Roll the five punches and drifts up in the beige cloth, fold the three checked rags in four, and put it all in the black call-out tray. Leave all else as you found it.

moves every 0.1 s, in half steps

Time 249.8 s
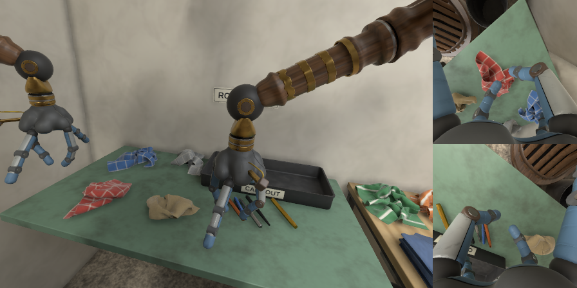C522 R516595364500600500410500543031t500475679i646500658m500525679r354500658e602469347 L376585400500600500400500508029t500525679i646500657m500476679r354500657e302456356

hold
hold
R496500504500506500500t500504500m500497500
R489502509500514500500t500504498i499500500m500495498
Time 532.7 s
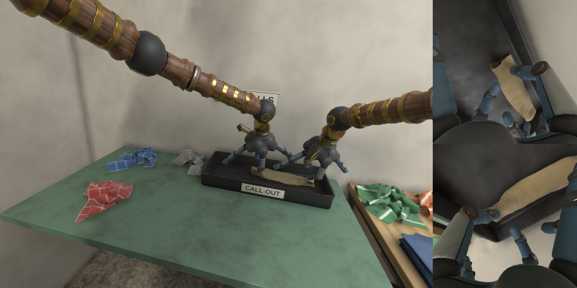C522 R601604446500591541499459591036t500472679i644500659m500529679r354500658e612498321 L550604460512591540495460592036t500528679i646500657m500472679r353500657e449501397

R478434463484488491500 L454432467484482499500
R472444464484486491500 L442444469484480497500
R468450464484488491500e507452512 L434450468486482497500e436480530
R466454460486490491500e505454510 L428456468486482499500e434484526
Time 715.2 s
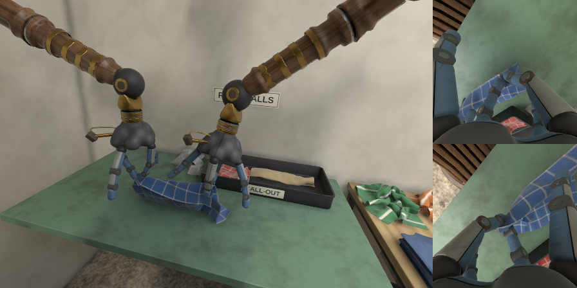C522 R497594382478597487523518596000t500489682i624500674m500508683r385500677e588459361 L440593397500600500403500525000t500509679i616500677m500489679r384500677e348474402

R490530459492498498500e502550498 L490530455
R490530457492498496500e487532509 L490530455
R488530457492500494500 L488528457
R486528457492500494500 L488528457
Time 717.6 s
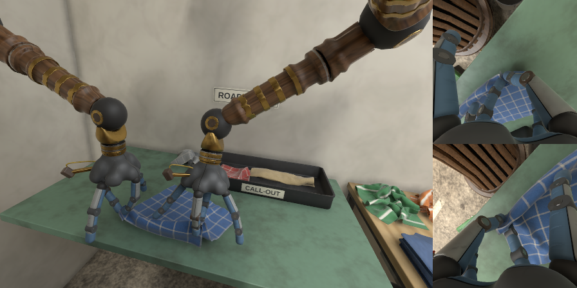C522 R492610362488595471523531592000t500489682i624500674m500508683r385500677e581480364 L434609377500600500403500525000t500509679i616500677m500489679r384500677e345490397

R503520510500498496500 L504520506
R503518512504500496500 L504518508
R505516514506500496500 L504514508
R505512516506500496500e500518496 L504512508
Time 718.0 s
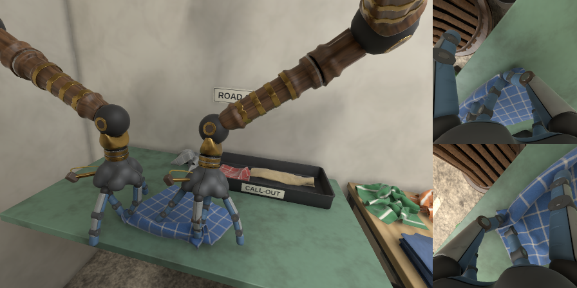C522 R493615366492596473524528593000t500489682i624500674m500508683r385500677e578482365 L435614379500600500403500525000t500509679i616500677m500489679r384500677e347492397

R505510518506500498500e507522490 L504510506
R507510518504500498500e507522490 L504510506
R505508514504500498500e502516494 L504508506
R504504508 L502504504
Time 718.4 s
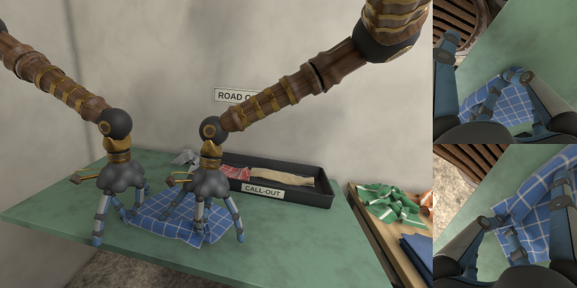C522 R494617370493597476524525594000t500489682i624500674m500508683r385500677e579487364 L436616381500600500403500525000t500509679i616500677m500489679r384500677e348493397

R502500504
hold
hold
L502500498
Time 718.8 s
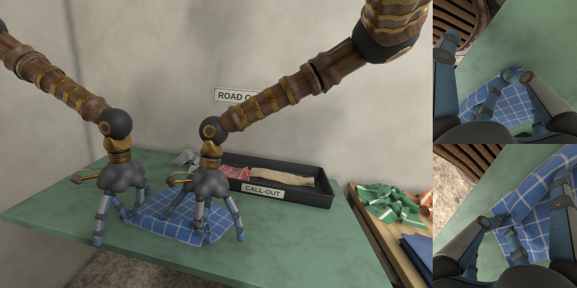C522 R494617371493597476524525594000t500489682i624500674m500508683r385500677e579487364 L436617381500600500403500525000t500509679i616500677m500489679r384500677e348493397

R502500498r499500500
Rt500509493m500486492r492500496
Rt500491499i513500491m500505497r483500491 L500498498
Rt500484497i521500484m500518497r477500486
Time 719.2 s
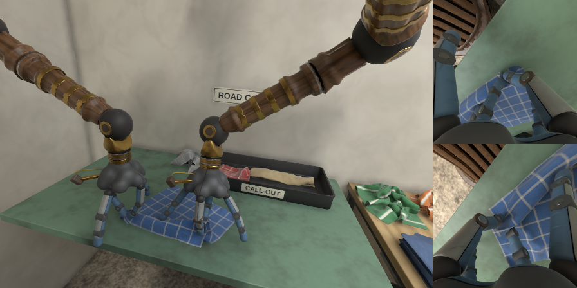C522 R494617371493597476524525594000t500488680i625500674m500507682r378500674e579487364 L436617381500600500403500525000t500509679i616500677m500489679r384500677e348493397

Rt500482499m500520496r480500486
Rt500488499i513500490m500521499r485500488
Rt500496500m500511500r491500492
Ri508500493m500504501
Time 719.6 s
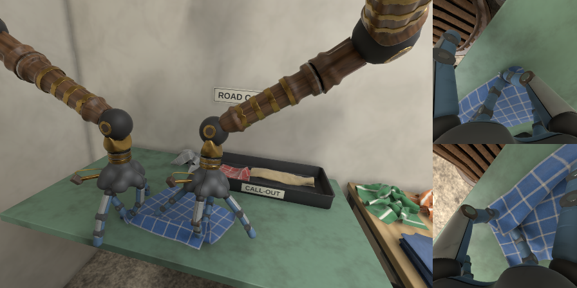C522 R494617371493597476524525594037t500471679i642500661m500528678r356500658e579487364 L436617381500600500403500525000t500509679i616500677m500489679r384500677e348493397

Rt500501500i504500496
hold
Ri501500499
hold
hold
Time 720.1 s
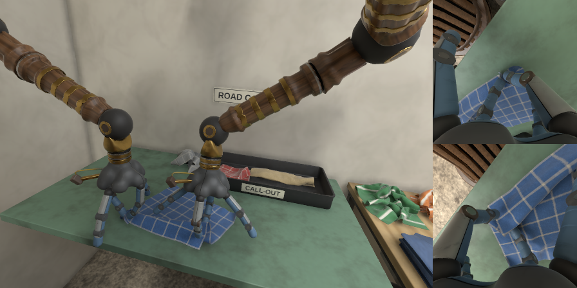C522 R494617371493597476524525594036t500472679i646500657m500528679r355500657e579487364 L436617381500600500403500525000t500509679i616500677m500489679r384500677e348493397

R500488496502498500500t500499500m500501500
R502476496504494500500
R502462496508488500500
R504454494510482501500e506456506
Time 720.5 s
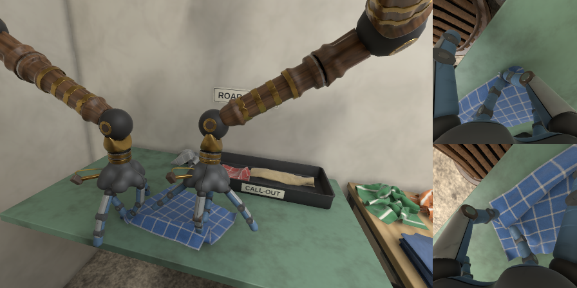C522 R495611370494598480517520596038t500471679i646500657m500529679r355500657e581483364 L436617381500600500403500525000t500509679i616500677m500489679r384500677e348493397

R504456492510478501500
R502468492510474501500
R502478492508470500500
R503484490506470500500
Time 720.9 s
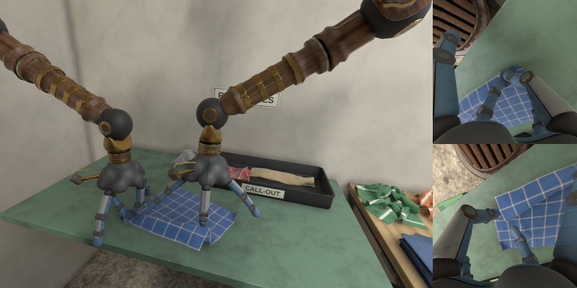C522 R496605370497599486497514599038t500471679i646500657m500529679r354500657e581475365 L436617381500600500403500525000t500509679i616500677m500489679r384500677e348493397

R501486488506470500500
R501488488508470500500e487476511
R501488488508470500500
R501488486508470500500
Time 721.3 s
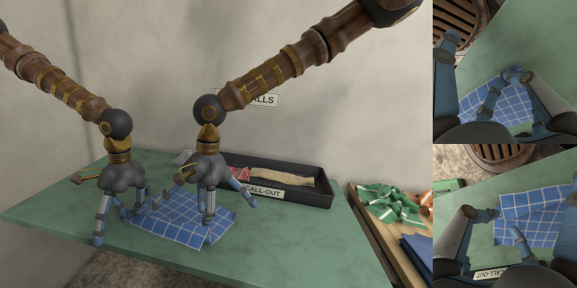C522 R495602367499600492474508596038t500471679i646500657m500529679r354500657e579470367 L436617381500600500403500525000t500509679i616500677m500489679r384500677e348493397

R503488486508468500500
R503490486508468500500
R499492486506470500500
R499494488506470500500e500500500
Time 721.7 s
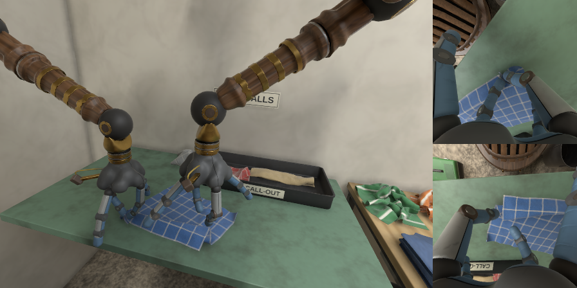C522 R496600365500600497454503589038t500471679i646500657m500529679r354500657e578467368 L436617381500600500403500525000t500509679i616500677m500489679r384500677e348493397

R501496488506470500500e513516491
R501500488504470500500
R499500490502468500500
R498500492502468500500
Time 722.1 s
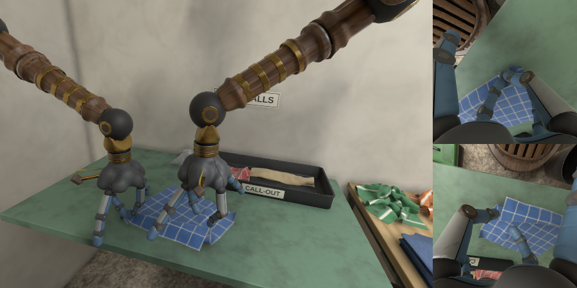C522 R495600364500600500434500575038t500471679i646500657m500529679r354500657e578467368 L436617381500600500403500525000t500509679i616500677m500489679r384500677e348493397

R499500490500468500500e500502500
R499502490500468500500e512514493
R498504492500470500500e504508498
R500504492500470500500
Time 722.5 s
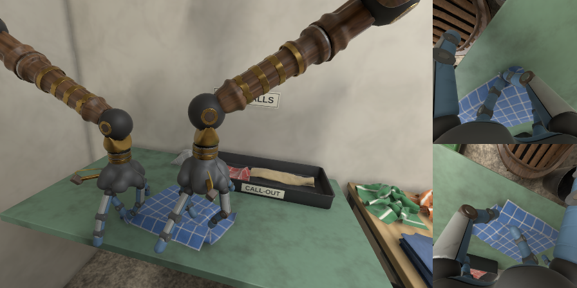C522 R495601362500600500417500556038t500471679i646500657m500529679r354500657e578469368 L436617381500600500403500525000t500509679i616500677m500489679r384500677e348493397

R498504492500468500500e498502502
R498506492500470500500e506518494
R500508492500476500500e506512496
R500504494500484500500
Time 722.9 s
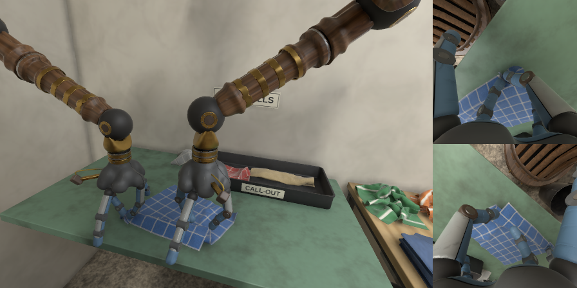C522 R495602361500600500406500535038t500471679i646500657m500529679r354500657e578470368 L436617381500600500403500525000t500509679i616500677m500489679r384500677e348493397

hold
R500500498500498500500
R502500498
hold
hold
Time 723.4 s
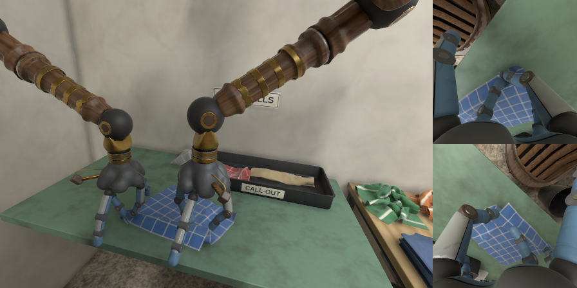C522 R495603361500600500406500533038t500471679i646500657m500529679r354500657e577470368 L436617381500600500403500525000t500509679i616500677m500489679r384500677e348493397

hold
R496504500t500501500m500499500
R490510499502502500500
R484518501502504500500
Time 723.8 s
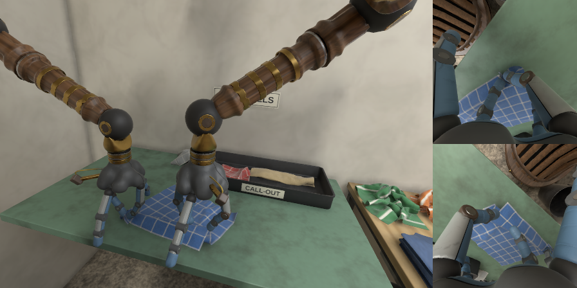C522 R493604361500600500406500534037t500472679i646500657m500528679r354500657e577472368 L436617381500600500403500525000t500509679i616500677m500489679r384500677e348493397

R480524503500504500500
R478528503500504500500
R480530503500504502500
R484530501502504502500
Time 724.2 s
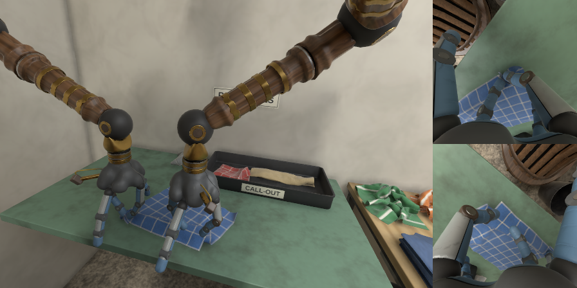C522 R488611362500600500407500537036t500472679i646500657m500528679r354500657e573479369 L436617381500600500403500525000t500509679i616500677m500489679r384500677e348493397

R490532499502504500500
R494534498e486526503
R496534500e486522503
R498526500
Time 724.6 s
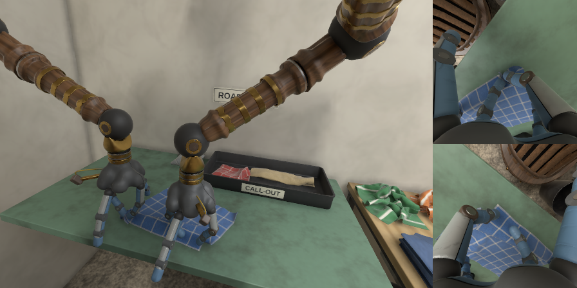C522 R487618363500600500408500539036t500472679i646500657m500528679r354500657e570485370 L436617381500600500403500525000t500509679i616500677m500489679r384500677e348493397

R500516498
R500508496
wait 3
Rm501500500
hold
R500502498
Rt500501500
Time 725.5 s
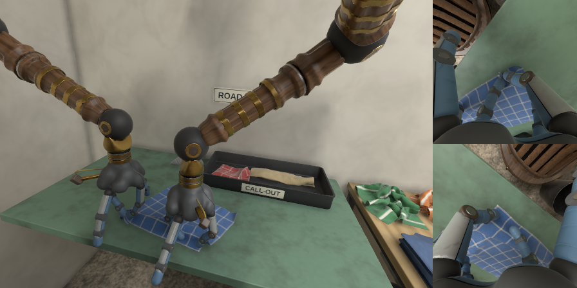C522 R487620363500600500408500539036t500472679i646500657m500527679r354500657e569487370 L436617381500600500403500525000t500509679i616500677m500489679r384500677e348493397

R502502498
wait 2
Rt500505500m500495500
hold
R500504498
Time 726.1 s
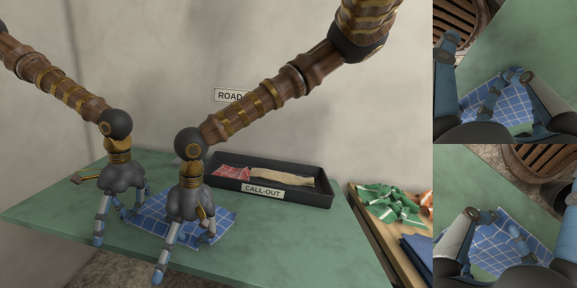C522 R487620363500600500408500539026t500477679i646500657m500524679r354500657e569487370 L436617381500600500403500525000t500509679i616500677m500489679r384500677e348493397

Rt500504500m500495500
Rt500504500
Rm500496500
Rt500504500m500496500
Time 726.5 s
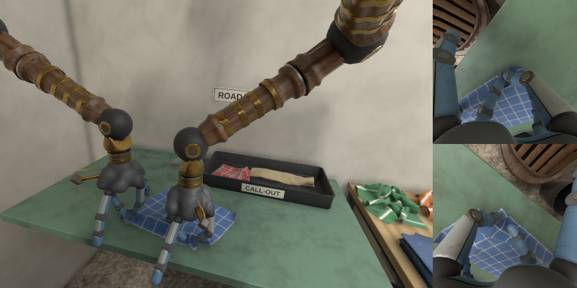C522 R486620363500600500408500538019t500482678i646500657m500520678r354500657e569487370 L436617381500600500403500525000t500509679i616500677m500489679r384500677e348493397

Rt500504500m500496500
R504502496m500496500
Rt500504500m500496500
Rt500504500m500501500
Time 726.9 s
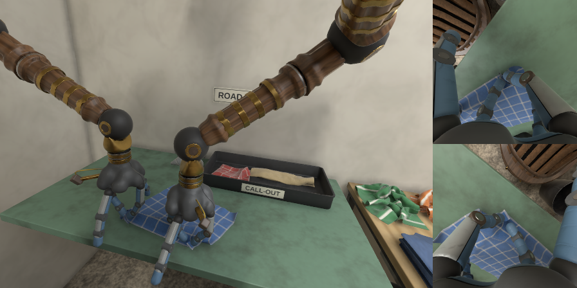C522 R486620363499600501408499539010t500487678i646500657m500516679r354500657e570487369 L436617381500600500403500525000t500509679i616500677m500489679r384500677e348493397

R502504498
Rt500504500
Rt500504501
Rt500504501
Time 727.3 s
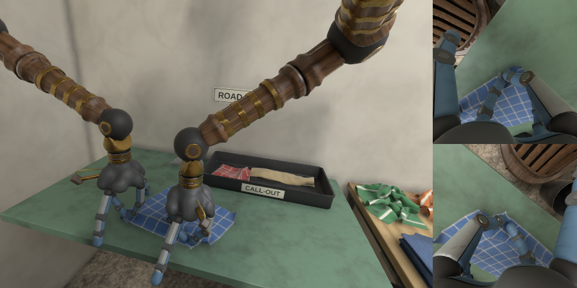C522 R487620363500600500408500539007t500491679i646500657m500518678r354500657e569487369 L436617381500600500403500525000t500509679i616500677m500489679r384500677e348493397

R502504498t500505500
Rt500506500
Rt500505500m500498499
Rt500504497i497500503m499493497r501500502
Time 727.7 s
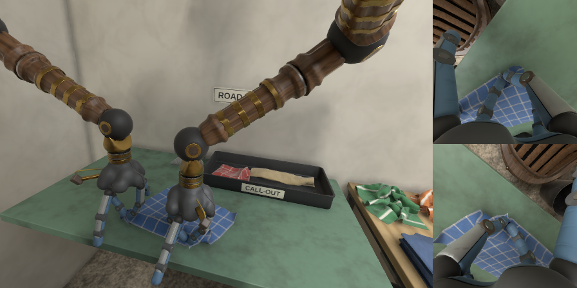C522 R487620362500600500408500539002t500497680i646500657m501518678r354500657e569487370 L436617381500600500403500525000t500509679i616500677m500489679r384500677e348493397

R500504498t500506495i493500506m499488495r505500504
R500502498i493500506r508500506
Ri492500506r508500506
Ri492500506r508500506
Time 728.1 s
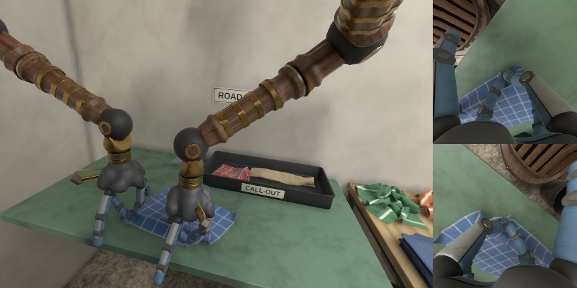C522 R487621363500600500408500539000t500499677i638500664m500513677r362500663e569488370 L436617381500600500403500525000t500509679i616500677m500489679r384500677e348493397

Ri492500506r508500505
Ri492500505r508500505
Rt500506496i492500505m500490494r508500505
Rt500507496i492500505m500489494r506500504
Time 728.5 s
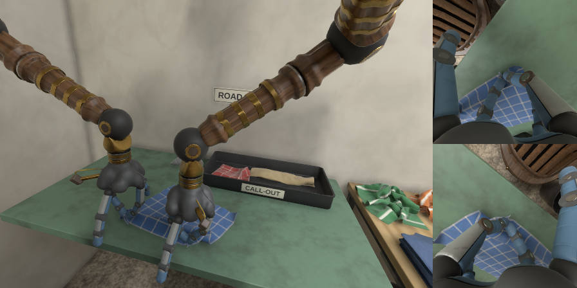C522 R487621363500600500408500539000t500499677i628500671m500513677r371500669e569488369 L436617381500600500403500525000t500509679i616500677m500489679r384500677e348493397

Ri492500505r506500504
Ri492500504r506500504
Ri495500503r507500504
Ri497500501r507500504
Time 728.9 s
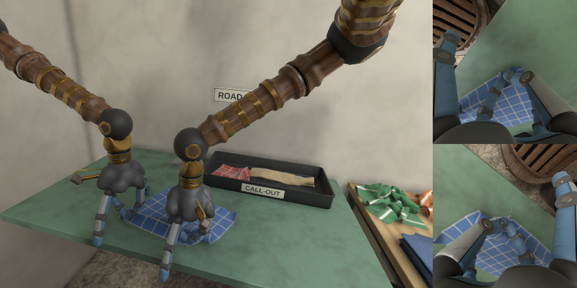C522 R487621363500600500408500539000t500499677i620500675m500513677r377500673e569488369 L436617381500600500403500525000t500509679i616500677m500489679r384500677e348493397

Ri497500501r507500504
Ri498500501
Ri497500501
R502502498i497500501
hold
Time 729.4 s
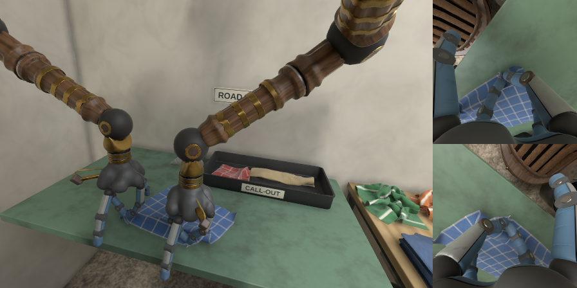C522 R487621363500600500408500539000t500499677i615500677m500513677r384500677e569488369 L436617381500600500403500525000t500509679i616500677m500489679r384500677e348493397

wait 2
R502496498 L500496498
R502490498 L500490496
R502484500500498500500 L500486496500502500500
R500478502 L500482494
